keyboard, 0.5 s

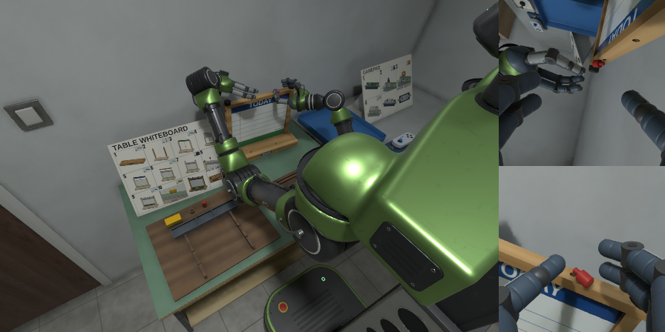R 134 533 939, -58 2 81, 73 -43 53, 30, tips 0 -24 145, 12 23 146, -12 23 146. L -3 503 870, 79 45 41, -51 14 85, 73, tips 0 45 146, 12 -44 147, -12 -45 147. Base. Camera 874, 1 73 68, 100 -1 0

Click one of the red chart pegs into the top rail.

R> d3 f2 w2 i2 q3 l1 x1
